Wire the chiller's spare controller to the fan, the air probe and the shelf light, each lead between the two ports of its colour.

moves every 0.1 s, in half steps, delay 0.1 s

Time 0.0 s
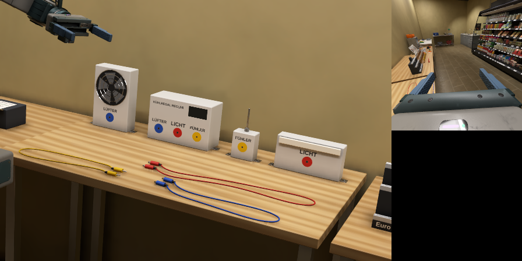C516 R442567670572515432432495427110e321528686

hold
B500500498
B500500492
B500500484
B500500475
R501500498 B500500468
B500500461
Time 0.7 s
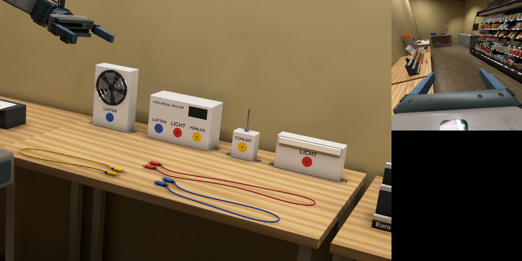C516 R444567667569515429429495430110e323528687

B500500454
B500500448
B500500442
R501500498 B500500437
B500500432
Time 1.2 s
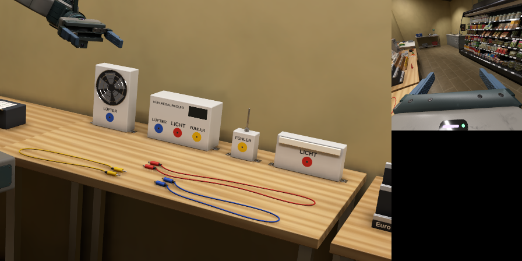C516 R450567649555515418418495444110e335528691

B500500428
B500500424
B500500420
B500500418
B500500416
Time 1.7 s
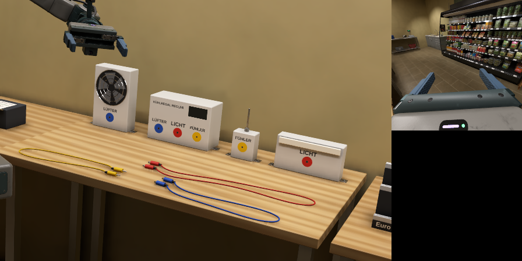C516 R454567622531515406405495468110e354528693

B500500415
B500500415
B500500416
B500500418
B500500419
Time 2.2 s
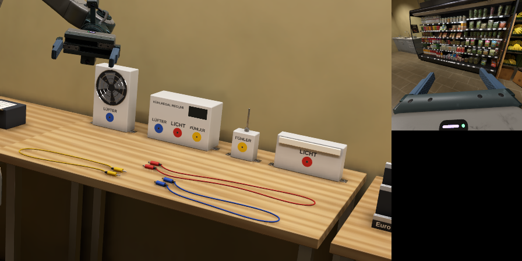C516 R448567590500515401400495499110e376528689

B500500422
B500500426
B500500431
B500500435
B500500440
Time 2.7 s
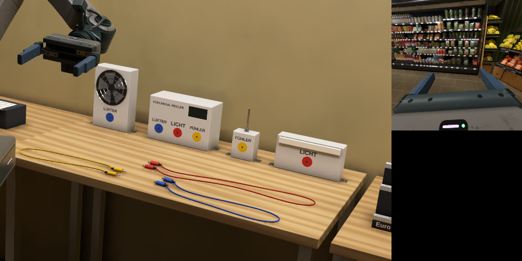C516 R435567564472515405404495527110e394528679

B500500447
B500500454
B500500460
B500500467
B500500475
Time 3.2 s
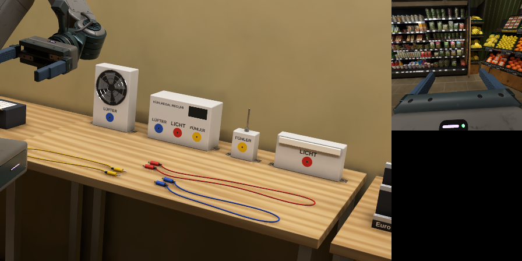C516 R422567549454515412411495545110e404528670

R501500502 B500500483
B500500490
B501500498
B506500508
B514500520
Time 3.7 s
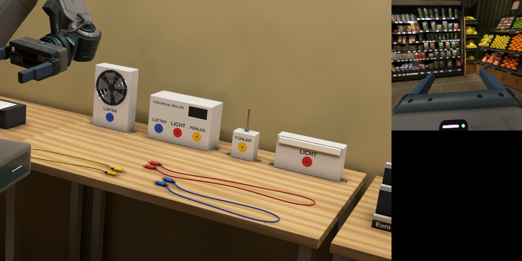C516 R418567545449515415414495551110e407528667

B523501532
R506500501 B531501543
R504500502 B539502551
B545502558
B550503565
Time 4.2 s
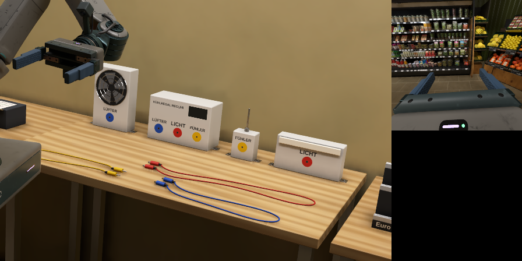C516 R441567552460515409408495539110e414528671

B554504571
B557504576
B559504577
B560505578
B560505579
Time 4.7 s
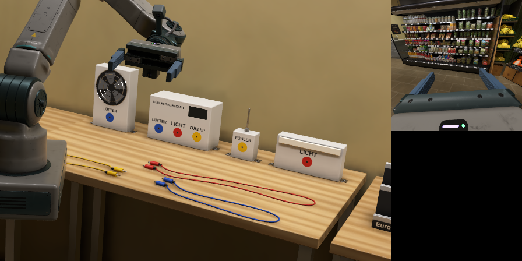C516 R486567576486515402401495513110e428528683

B558504575
B555504569
B551504566
B546503560
B539503550
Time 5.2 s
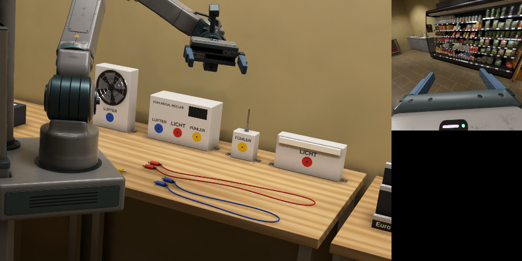C516 R525567613514515402401494485110e439528700

B532502541
B525502531
R498500498 B517501519
B509501509
hold
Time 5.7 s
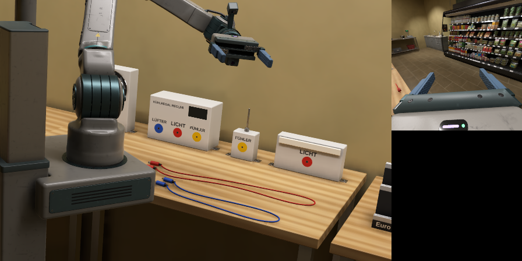C516 R541567636528515405405494471110e443528709

hold
hold
R500500498
hold
hold
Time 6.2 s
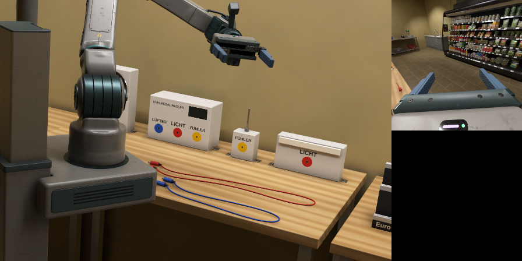C516 R541567636528515405405495470110e443528710

hold
hold
hold
R500502502500500502496 B500500500
R499516508503498507500
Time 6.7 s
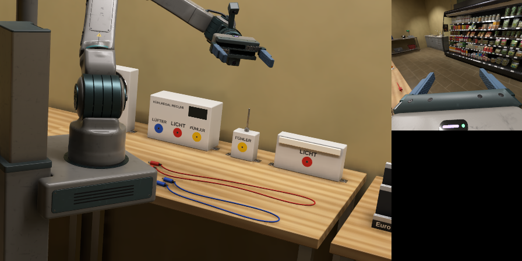C516 R541567636529515405405495470110e443528710

R497538518506496513490
R494566536512492526500
R492590553516488537490
R484604564522486542500
R477606571525486545489
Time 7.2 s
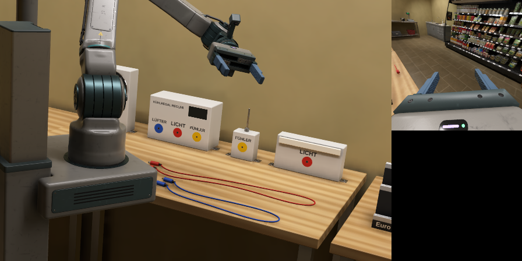C516 R540580644530528409409480464087e444524705

R469602580527486545500
R462596585529488545489e525478468
R455590590532488543500e526484474
R452586596534488542490e526486476
R446580597536490542500e527490480
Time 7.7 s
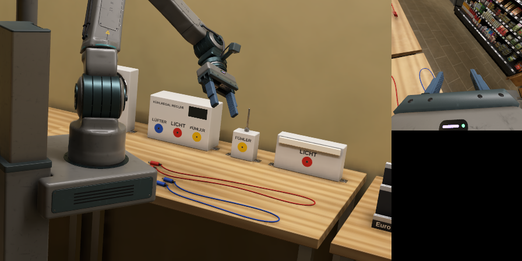C516 R531608666523560423428457445065e449518696

R444574600538490540489e527492486
R439568604538490538500e526494490
R437564605541492537491e525498494
R435560605541492535500e525500496
R433556605543494533497e524502500
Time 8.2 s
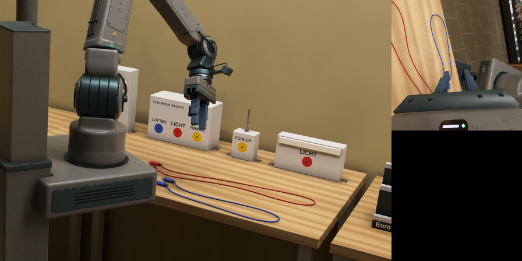C516 R515627693502587450451457424035e456517694

R433552607546494530500e524504504
R433552607546494528500
R431554605544496527500
R433556601545496525500
R441556590541498521500e536522526
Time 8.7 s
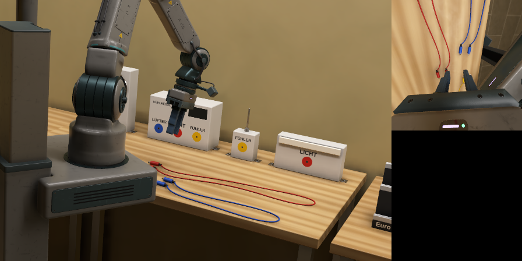C516 R496642722478597486466479408032e463519696

R452558575534500515500
R466554551523500510500
R481546531512500504500
R492532515
R497520506502500500500
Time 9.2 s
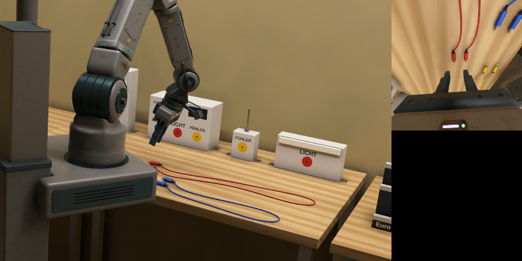C516 R484656740466594510470499405032e471525704

hold
hold
hold
hold
hold
R500500488500502500500
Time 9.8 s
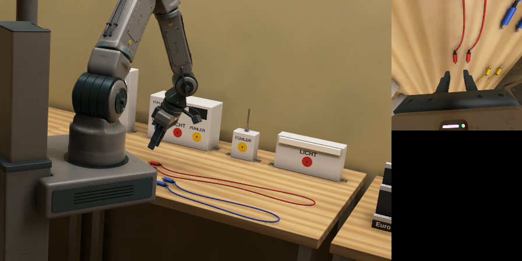C516 R484659740466594510470500405032e473527705

R498502473500504500500
R498508461500506500500
R499514457500508500500
R499514467
R499512482500502500500
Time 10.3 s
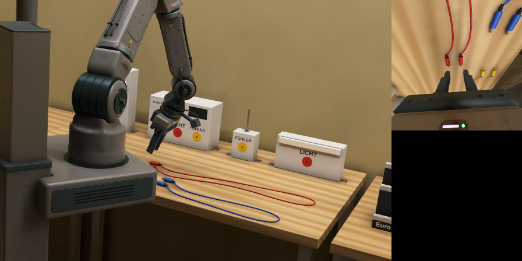C516 R483661733467594512466500406032e475526702

hold
hold
R500500500
hold
hold
R498508500500500502500e501508508
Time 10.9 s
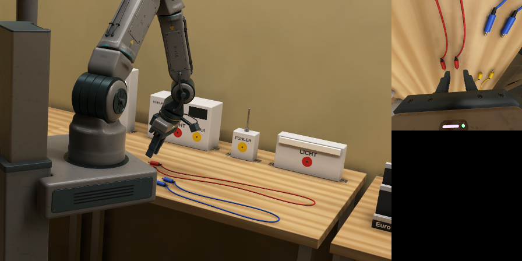C516 R483662731467594512465500406032e476526702

R498518500502500502500e508514513
R500530500502500502500
R500538500501500504500
R500540500501500504500
R500532500
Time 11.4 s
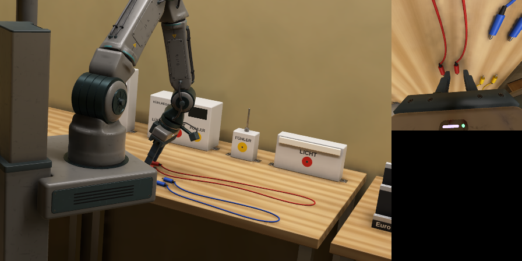C516 R483670731464592513465500406032e480531706

R500520500
R500510500
hold
R500502500500500500468
hold
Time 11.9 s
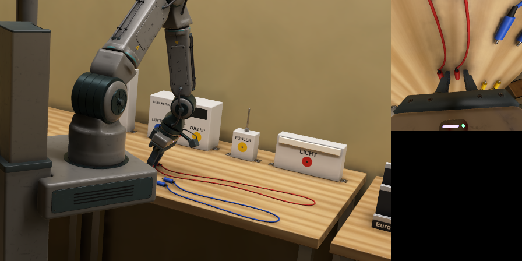C516 R483673731464592513465500406032e484535709

hold
hold
hold
hold
R509488497500504500500
R521474495500510500500
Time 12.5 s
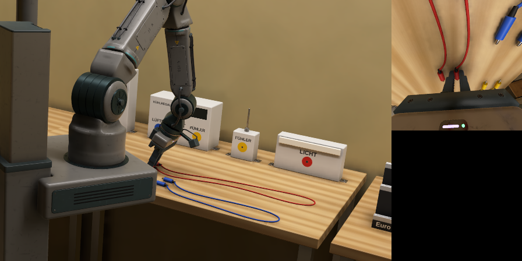C516 R483673731464592514465500406011e484535709

R548458491500522500500
R575450489500534500500e499470465
R597454489500542500500e507478467
R611462489500548500500e521488471
R619472488500550500500e528498478
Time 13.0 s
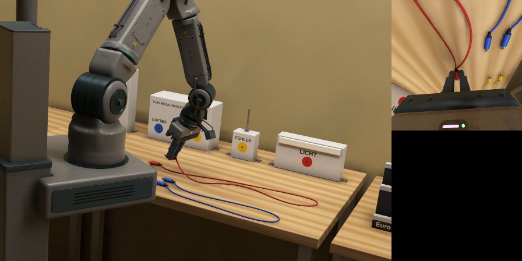C516 R502662728469592523440500420011e485528701

R621480489500550500500
R623486491500548500500
R625488491500548500500
R625490491500550500500
R624494495500550500500e535528508
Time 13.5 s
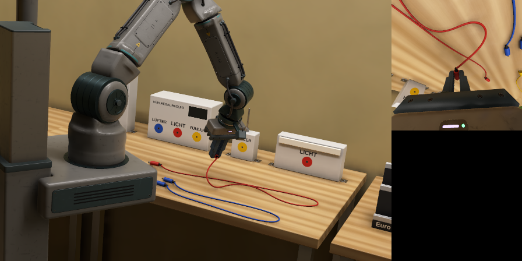C516 R535657725483592535410500456011e494530697

R626498500500548500500e534534514
R625502502498548498500e536538514
R625504503498550498500e538542514
R624504509500550500500e540548516
R623510517500548500500e539558520
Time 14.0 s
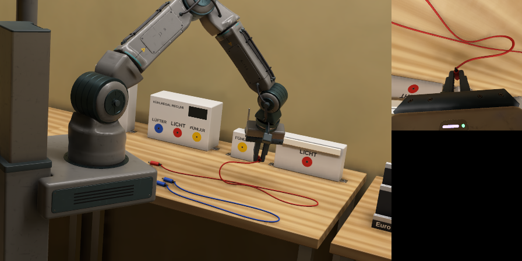C516 R569657725500592538400499501011e504540700

R618514525500548498500e535562524
R600516532500542498500e528562525
R583516537500534498500e525560524
R559518538500524498500e517552521
R537514532500514498500
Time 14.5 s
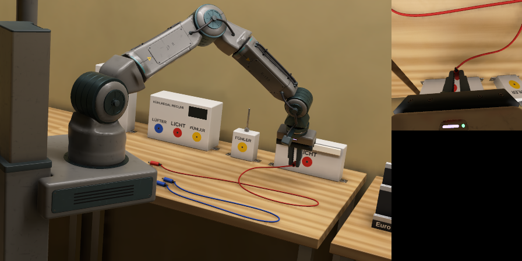C516 R596661733514592536408499538011e514557706

R519508523
R510504514
R503502507
hold
hold
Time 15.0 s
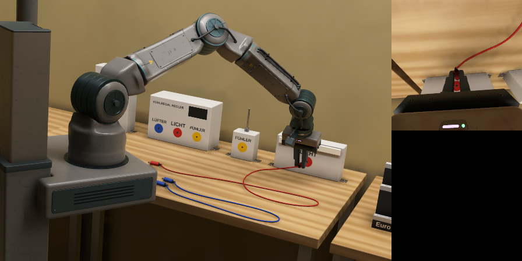C516 R600662737516592535409500542011e516563708

hold
hold
R505502507
R510502514
R517504521
R520504527
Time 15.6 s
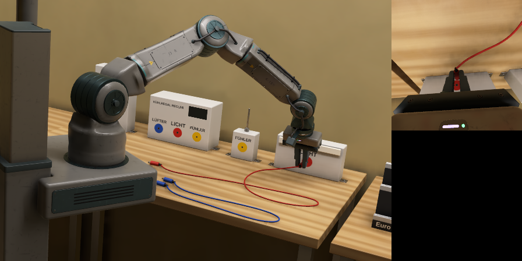C516 R602663739516592535409500542011e516564708

R516502527
R512500524
R509500520
R509500518
R507500519
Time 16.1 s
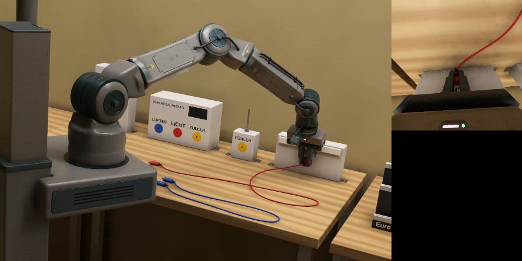C516 R605663745516592535409500542011e518570709

R509502522502500498500
R511502522
R509502520
R507502517
hold
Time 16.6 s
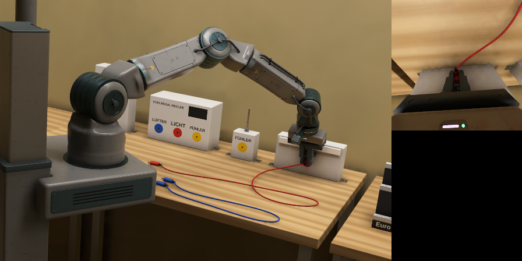C516 R606663747516592535409500542011e519573709

hold
R504502513
R503502509502500498500
R500500502
R498500500
R498500498500500500500
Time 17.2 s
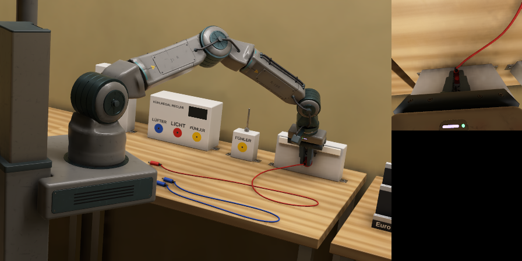C516 R606663747516592535409500542011e519572709

hold
hold
R498500498500500500521
hold
hold
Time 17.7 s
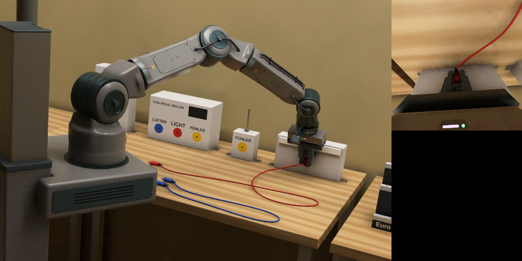C516 R606663747516592535409500542030e518571710

hold
hold
R497492495
R487480492500498500500e487480504
R466466486500492500500e475454502
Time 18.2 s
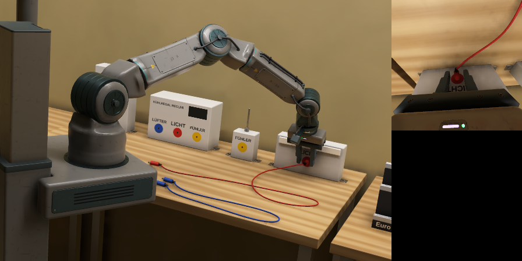C516 R605662746516592535409500542032e518571709

R440456480500484500500e464430496
R412456480500470500500e455416493
R389462483500458500500e449414488
R376470489498450502500e448420484
R370478492498448502500e448430484
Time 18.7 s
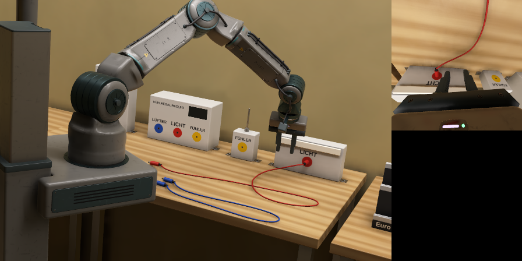C516 R584652741507592538402501518032e508552708

R369484496498446502500e448438484
R367488495498446502500e450446484
R367492495498446500500e450452484
R369494498500446500500e450456486
R368498500500446502500
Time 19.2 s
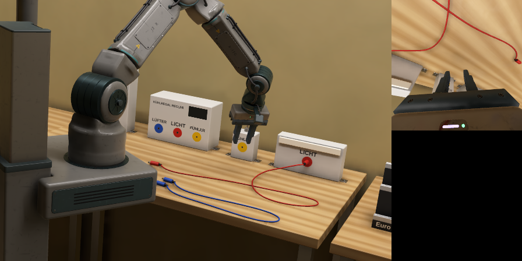C516 R549648740489593535405501469032e494535703

R368502500498446502500
R371506498498446500500
R373508498498446500500e454478497
R375516498498446500500e457486503
R378524501500448500500e462492508
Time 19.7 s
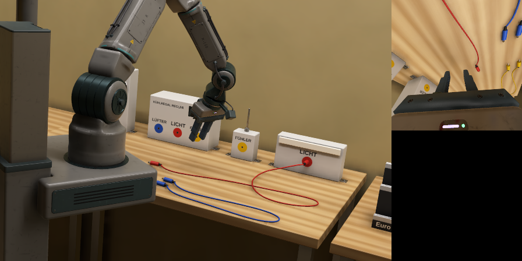C516 R514650740474593524432500427032e481527700

R391532499500454500500
R409538498498460500500
R436540498498470500500
R460538500500480500500
R480528501
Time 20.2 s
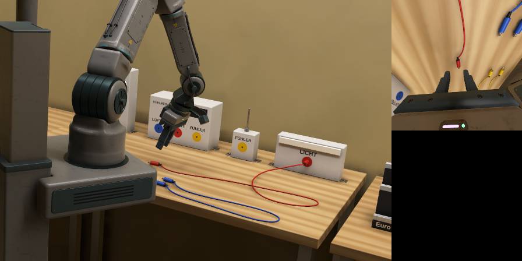C516 R489659740468594512463500407032e474527704

R492516501
R498506500500500500500
hold
hold
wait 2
R500508500
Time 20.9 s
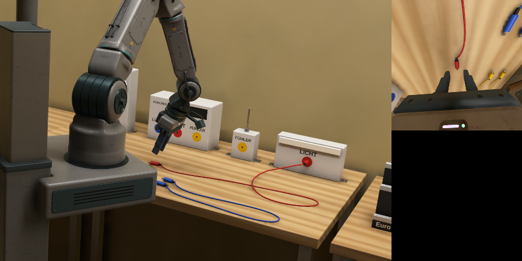C516 R487662740467594512466500406032e475529707

R498518500
R496530499
R496540499
R498538500500502500500e517526523
R500532500e513522520
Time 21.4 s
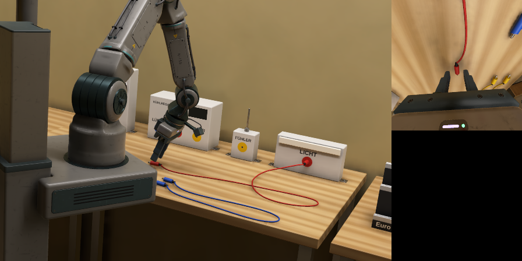C516 R487670740467594512466500406032e478533710

R498520500e510516512
R500510500e505508505
Re502504502
R500502500
R500502500500500500468
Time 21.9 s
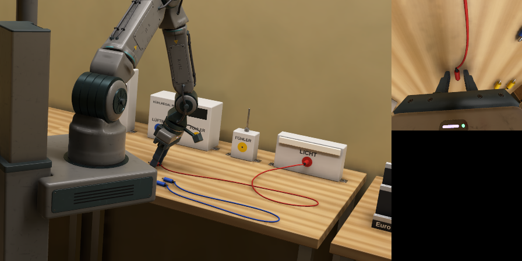C516 R487673740467594512465500406032e481536713

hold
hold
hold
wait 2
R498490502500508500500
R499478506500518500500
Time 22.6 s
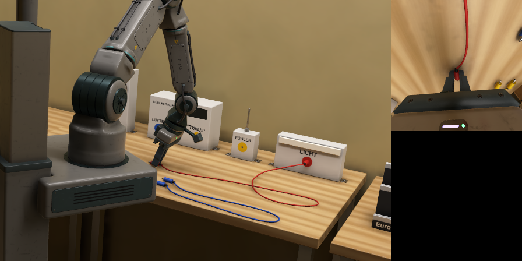C516 R487673740468594512465500406011e481536713

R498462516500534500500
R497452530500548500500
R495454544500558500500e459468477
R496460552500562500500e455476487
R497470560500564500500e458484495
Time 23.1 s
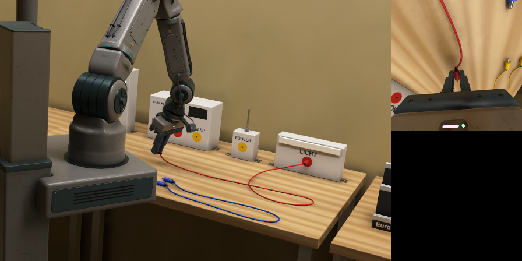C516 R486664746474594523434500425013e474529707

R500478565500564500500e461492502
R504486567498564500500e460502510
R508490568498564500500e459508518
R511496569500564500500e455516527
R516502567500564500500e448524534
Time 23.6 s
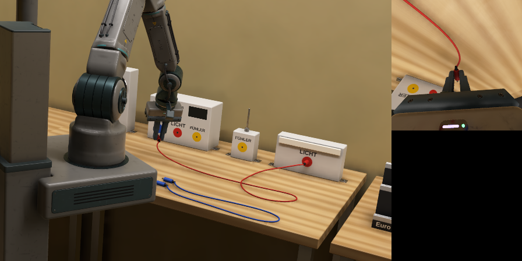C516 R487658766494594534402500481012e460529710

R518508566500564500500e439534541
R523510562500564500500e430544546
R522512554500554500500
R519512544500540500500
R514508528500524500500
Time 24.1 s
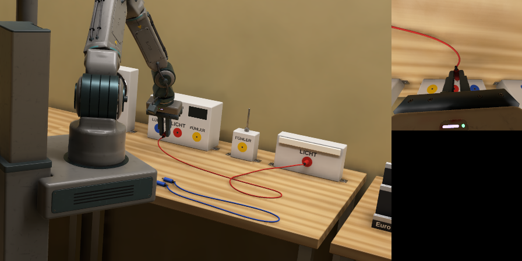C516 R492660781511594533405500531012e446538720

R508504515500510498500
hold
R502500500
hold
R500500500
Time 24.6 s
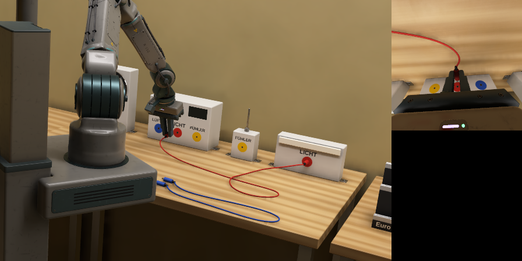C516 R494661785515594532409500541012e442542723

hold
hold
R500508500
R500516500500502500500
R500528500
R500536498
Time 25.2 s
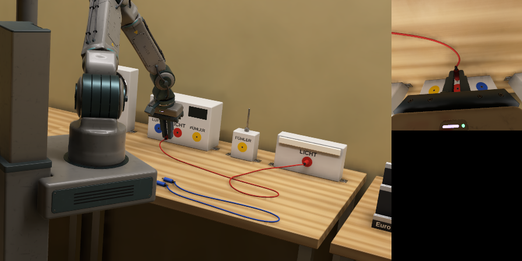C516 R494664786515594532409500542012e443543724

R500536500
R500532500
R500520500e511512510
R500510498500500502510e505506505
R500504498e502502502
